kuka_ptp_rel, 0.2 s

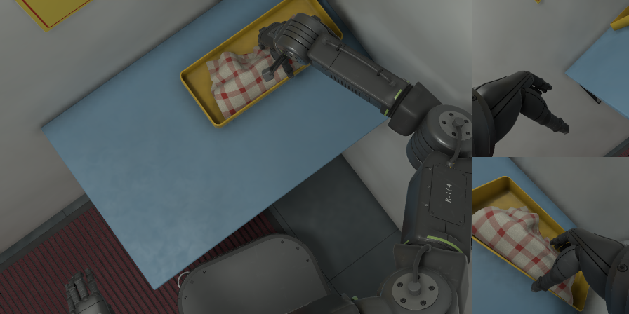R joints 46 42 -60 78 54 -63 20, 553 -252 62, -31 -6 -95, 93 20 -31, 79, tips 12 -7 104, 18 85 106, 3 86 105, -11 86 103, -23 85 87. L joints -36 65 -43 136 -62 -68 104, 268 252 91, 45 8 -89, -89 -8 -46, 74, tips 13 5 105, 18 -80 107, 3 -83 105, -11 -83 102, -23 -82 89. Torso joints 871. Base. Camera 257 -40 1296, 12 -4 -99, -40 -92 -1

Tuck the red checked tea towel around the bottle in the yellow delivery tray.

R: PTP_REL {A1 -1.02, A2 -0.52, A3 -0.20, A4 -1.20, A5 -0.55, A6 1.54, A7 -0.30}
L: GRIP(74.2)
